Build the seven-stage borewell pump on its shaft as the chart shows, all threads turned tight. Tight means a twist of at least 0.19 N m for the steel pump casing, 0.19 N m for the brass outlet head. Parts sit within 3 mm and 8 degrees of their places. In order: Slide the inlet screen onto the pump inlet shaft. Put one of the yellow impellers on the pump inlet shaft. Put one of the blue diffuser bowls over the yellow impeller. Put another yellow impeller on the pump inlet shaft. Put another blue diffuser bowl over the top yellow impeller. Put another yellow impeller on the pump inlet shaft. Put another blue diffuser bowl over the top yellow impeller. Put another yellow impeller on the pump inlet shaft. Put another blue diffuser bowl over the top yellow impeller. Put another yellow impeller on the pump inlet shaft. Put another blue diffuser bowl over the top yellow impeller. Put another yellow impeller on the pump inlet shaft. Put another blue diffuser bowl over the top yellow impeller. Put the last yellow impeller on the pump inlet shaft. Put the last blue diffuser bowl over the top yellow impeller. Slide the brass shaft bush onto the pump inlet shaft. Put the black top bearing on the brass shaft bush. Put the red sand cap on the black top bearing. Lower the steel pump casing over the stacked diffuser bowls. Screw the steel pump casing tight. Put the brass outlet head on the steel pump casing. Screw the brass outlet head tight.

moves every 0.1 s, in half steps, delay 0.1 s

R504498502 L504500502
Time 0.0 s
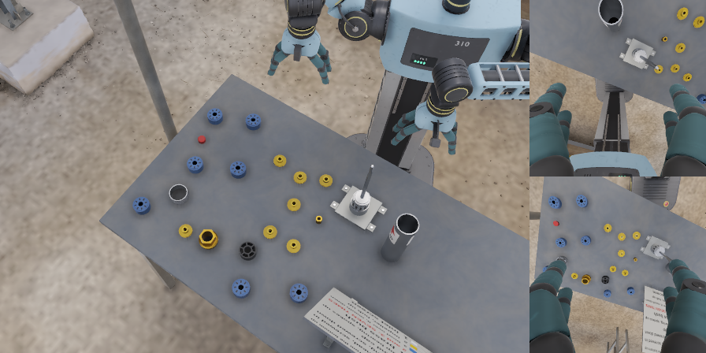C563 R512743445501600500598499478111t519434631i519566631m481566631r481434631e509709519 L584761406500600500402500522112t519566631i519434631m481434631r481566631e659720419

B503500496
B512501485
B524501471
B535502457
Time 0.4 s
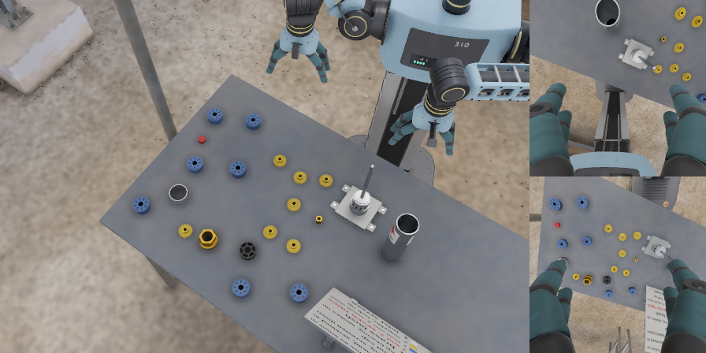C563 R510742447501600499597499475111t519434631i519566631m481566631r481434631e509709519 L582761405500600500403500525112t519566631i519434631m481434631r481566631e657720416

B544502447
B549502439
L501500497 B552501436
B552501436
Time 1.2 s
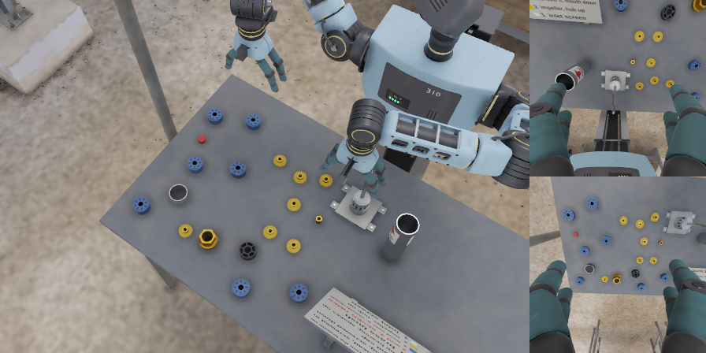C563 R485743445501600500584499446111t519434631i519566631m481566631r481434631e508710516 L540761384501600500416500553112t519566631i519434631m481434631r481566631e615720371

R508498505 B511501487
hold
hold
hold
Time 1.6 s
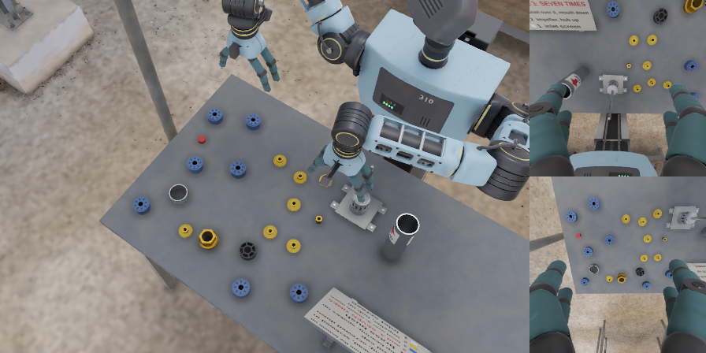C563 R482743446501600500582499442111t519434631i519566631m481566631r481434631e507710516 L534761382500600500418500558112t519566631i519434631m481434631r481566631e607720365

hold
hold
hold
hold
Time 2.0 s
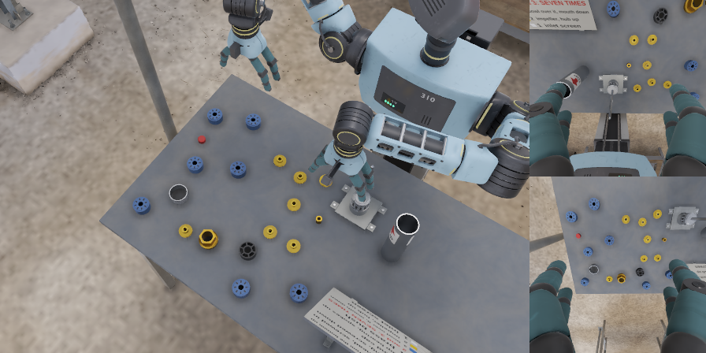C563 R482743446501600500582499442111t519434631i519566631m481566631r481434631e507709515 L534761382500600500418500558112t519566631i519434631m481434631r481566631e607720365

hold
hold
hold
hold
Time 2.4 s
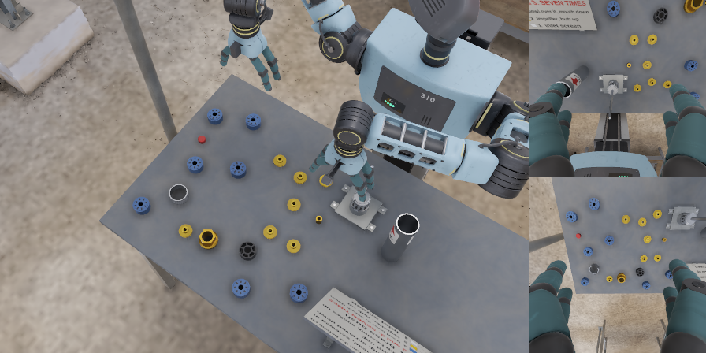C563 R482743447500600500582499442111t519434631i519566631m481566631r481434631e507709516 L534761383500600500418500558112t519566631i519434631m481434631r481566631e607720365

hold
L504500502503500501500
L504504514510500501500
L505512530523502502500
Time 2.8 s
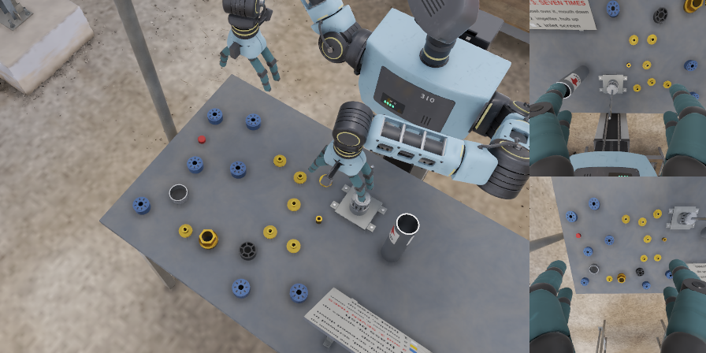C563 R482743446501600500582499442111t519434631i519566631m481566631r481434631e507709515 L534761383500600501418500558112t519566631i519434631m481434631r481566631e607720365

L504520547538502504500
L506522565555502505500
L509516582571500505500
L512502594588498504500
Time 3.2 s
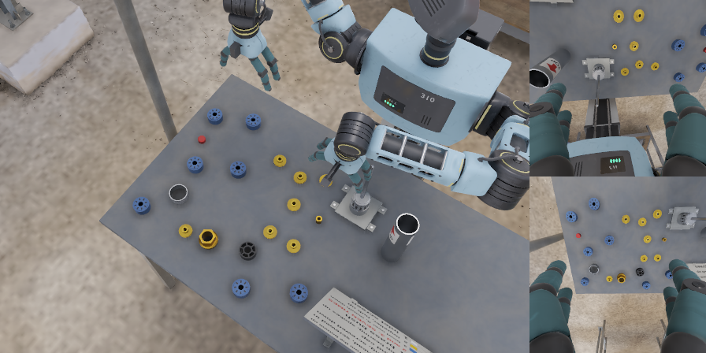C563 R482743446501600500582499442111t519434631i519566631m481566631r481434631e507709515 L534764392498597525419484557112t519566631i519434631m481434631r481566631e608725361

L515480599604494503500e523588450
L519454594616488500500
L521424574630480496500
L521398541639474488500
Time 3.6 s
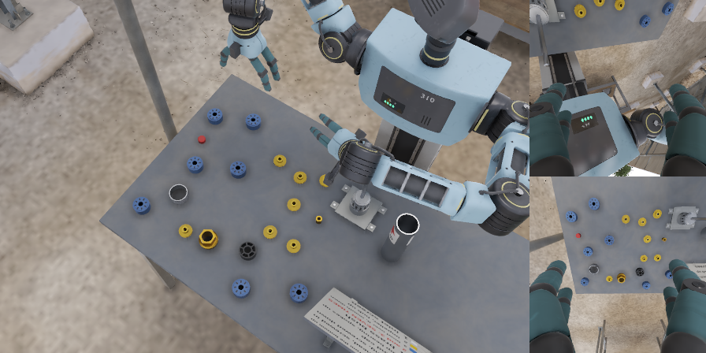C563 R482743446501600500582499442111t519434631i519566631m481566631r481434631e507709515 L536762408495572569418458539112t519566631i519434631m481434631r481566631e611739353

L520380494646468481500
L516374443653464472500
L512386388655460461500
L511416337656462451500e602636509
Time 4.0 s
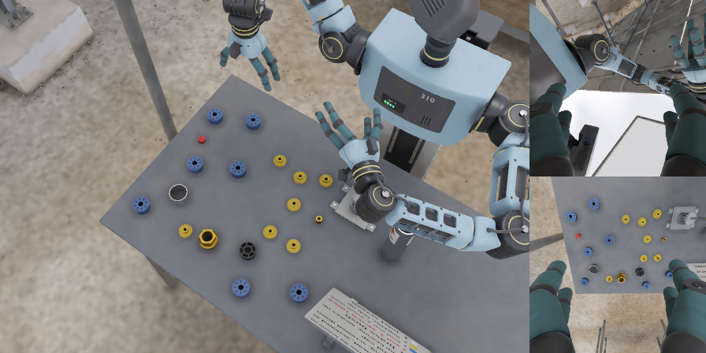C563 R482743446501600500582499442111t519434631i519566631m481566631r481434631e507710515 L538738409480488597411460477112t519566631i519434631m481434631r481566631e621762346

L510462298657464441500e615628525
L511516278654470433500
L514572274653476427500
L516620289650482422500
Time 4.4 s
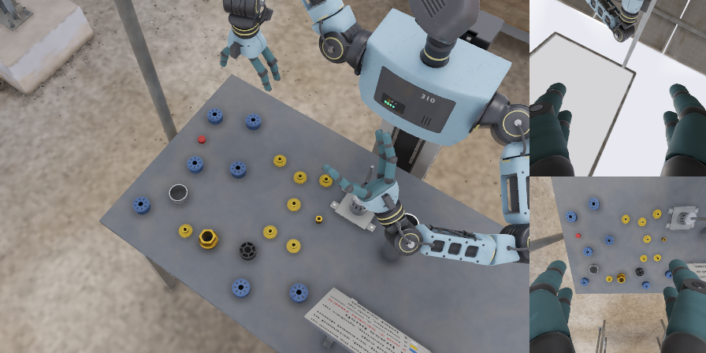C563 R482743446501600500582499442111t519434631i519566631m481566631r481434631e507710516 L539731374446431549418530451112t519566631i519434631m481434631r481566631e640784349

L519654313646490420500e613568571
L523674341641498420500e595560575
L534678370636504424500e575558578
L548674396632506431500e560554580
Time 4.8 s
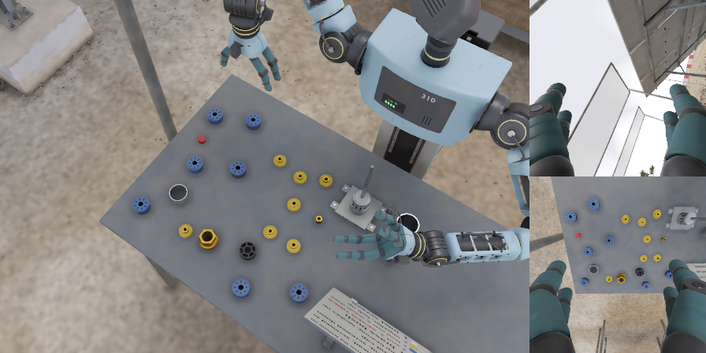C563 R482743446501600500582499442111t519434631i519566631m481566631r481434631e507710515 L540753343417445495445583492112t519566631i519434631m481434631r481566631e660796360

L569664421624504438500e550550580
L587654450617504445500e544546581
L603644475608504451500e540542581
L614630497600504456500e539530577
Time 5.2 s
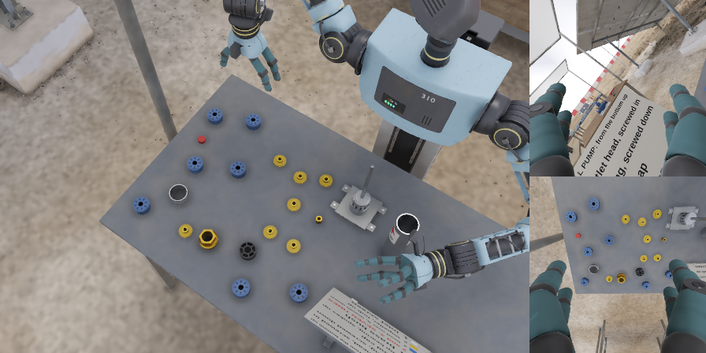C563 R482743446501600500582499442111t519434631i519566631m481566631r481434631e507709515 L552786327403499475483575564112t519566631i519434631m481434631r481566631e671803372

L619612517590504460500e539518570
L618594530581502463500e538508564
L612576538570502468500e535502556
L602560542560502472500e531498549
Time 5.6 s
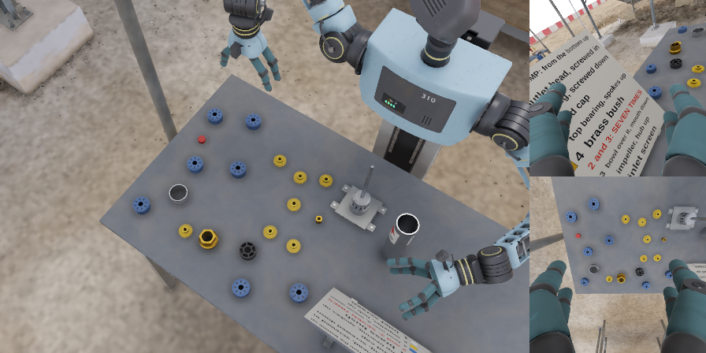C563 R482743446501600500582499442111t519434631i519566631m481566631r481434631e507709515 L572805330407533486498534594112t519566631i519434631m481434631r481566631e678807385

L588544542549502476500e525496539
L572532535539502480500e521494529
L553522528529502486500e516494521
L536512520520502490500e510494512
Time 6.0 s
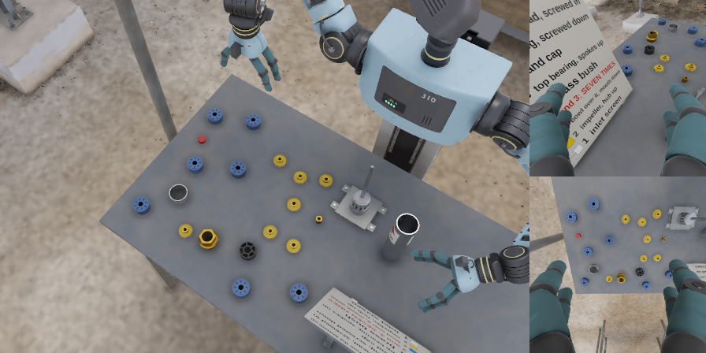C563 R482743446501600500582499442111t519434631i519566631m481566631r481434631e507709515 L586813336412547498501506600112t519566631i519434631m481434631r481566631e682807393

L519506512
hold
hold
hold
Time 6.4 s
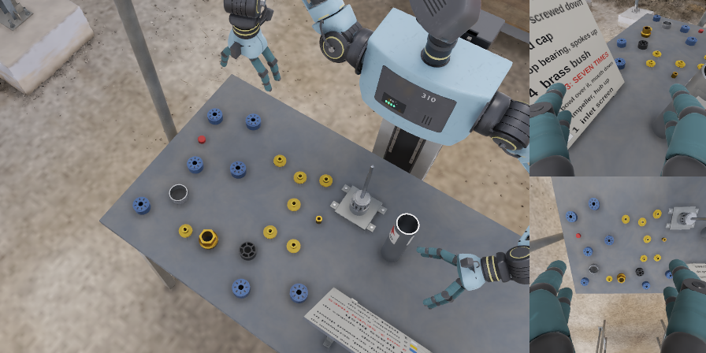C563 R482743446500600500582499442111t519434631i519566631m481566631r481434631e507709515 L590815338413550502502500600112t519566631i519434631m481434631r481566631e684806395

hold
hold
hold
L502498503
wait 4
R502502496496498498500
R507510481487496487500
